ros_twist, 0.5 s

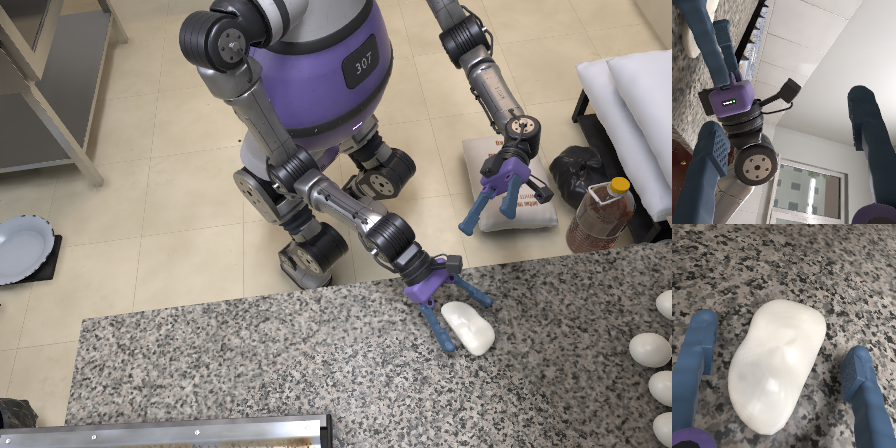R 633 -308 19, 85 -5 -53, -6 -100 0, 100. L 572 -165 130, 21 -98 1, 55 13 83, 97. Camera 764 -701 960, -41 37 -83, 77 63 -9

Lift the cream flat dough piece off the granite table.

right_twist: {linear: {x: 0.000, y: 0.000, z: 0.000}, angular: {x: 0.00, y: 0.00, z: 0.00}}
right_gripper: {position: 0.029}
left_twist: {linear: {x: 0.000, y: 0.000, z: 0.000}, angular: {x: 0.00, y: 0.00, z: 0.00}}
left_gripper: {position: 0.097}
